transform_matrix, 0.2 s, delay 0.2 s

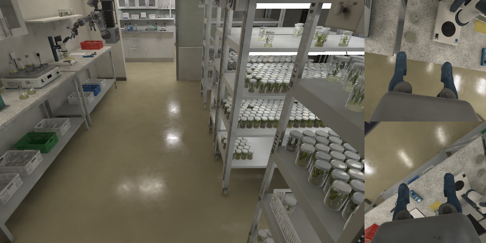R 270 -11 606, -12 24 -96, 34 92 19, 72. L 426 393 561, 53 -4 -85, -8 -100 0, 72. Base. Camera -904 3436 1006, -4 -86 -51, -100 5 0
right matrix: -0.934 0.335 -0.123 0.270 0.299 0.923 0.244 -0.011 0.195 0.191 -0.962 0.606; gripper: 0.072
left matrix: 0.846 -0.083 0.527 0.426 -0.071 -0.997 -0.043 0.393 0.529 -0.001 -0.849 0.561; gripper: 0.072
base: 0.000 0.000 0.000

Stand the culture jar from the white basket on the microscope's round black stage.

right matrix: -0.934 0.336 -0.123 0.270 0.300 0.922 0.244 -0.010 0.195 0.191 -0.962 0.606
left matrix: 0.846 -0.084 0.527 0.426 -0.071 -0.996 -0.043 0.393 0.529 -0.001 -0.849 0.561
base: -0.028 0.082 0.056
